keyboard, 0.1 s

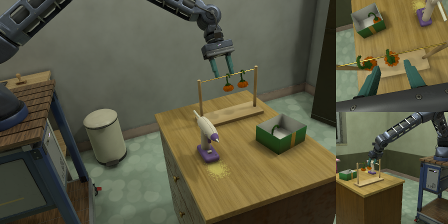R 161 411 937, 15 84 -52, -96 0 -28, 49. Camera 1308, -7 50 86, 99 13 0

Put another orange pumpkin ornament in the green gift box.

> d2 f8 s5
